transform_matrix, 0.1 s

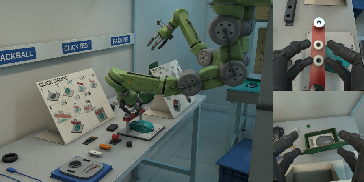R 603 -352 365, 67 -6 -74, -9 -100 0, 74, tips 18 -45 146, 18 45 147, -18 45 147, -18 -45 147. L 486 154 109, 0 -67 -74, -100 0 0, 28, tips 19 22 147, 18 -22 147, -18 -18 145, -18 20 146. Base. Camera -142 1380 562, 43 -86 -25, -89 -45 1
right matrix: 0.740 -0.086 0.667 0.603 -0.064 -0.996 -0.057 -0.352 0.669 0.000 -0.743 0.365; gripper: 0.074; thumb: 0.018 -0.045 0.146; index: 0.018 0.045 0.147; middle: -0.018 0.045 0.147; ring: -0.018 -0.045 0.147
left matrix: -0.002 -1.000 0.000 0.486 -0.745 0.001 -0.668 0.154 0.668 -0.001 -0.745 0.109; gripper: 0.028; thumb: 0.019 0.022 0.147; index: 0.018 -0.022 0.147; middle: -0.018 -0.018 0.145; ring: -0.018 0.020 0.146
base: 0.000 0.000 0.000

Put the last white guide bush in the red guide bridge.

right matrix: 0.741 -0.086 0.667 0.603 -0.065 -0.996 -0.056 -0.352 0.669 -0.001 -0.743 0.365; gripper: 0.075
left matrix: -0.001 -1.000 -0.001 0.487 -0.744 0.001 -0.668 0.153 0.668 0.000 -0.744 0.109; middle: -0.018 -0.022 0.147; ring: -0.018 0.022 0.146
